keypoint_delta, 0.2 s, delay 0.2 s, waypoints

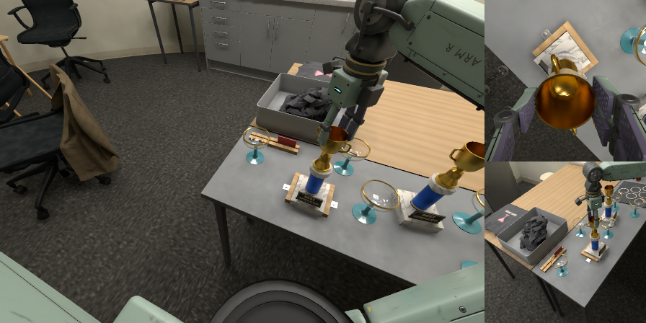R 214 322 380, 0 100 1, 91 -1 42, 55. Base. Camera 1339, 0 74 67, 100 0 0

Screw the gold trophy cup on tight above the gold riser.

R501501500500499534496501465 B500500500
